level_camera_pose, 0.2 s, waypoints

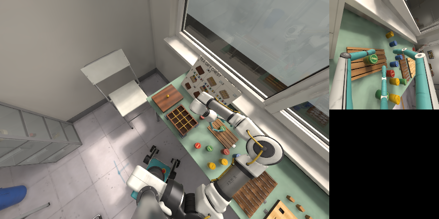R 429 772 173, 81 51 -29, -6 -42 -90, 63, tips 0 -37 200, 33 19 200, -33 19 200. Base. Camera 909, 0 93 36, 100 0 0
R607693293581551471494458410063t500500500i500500500m500500500 B500500500

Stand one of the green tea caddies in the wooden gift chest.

R608695293560576474497470405050t500504499i497498500m504498499
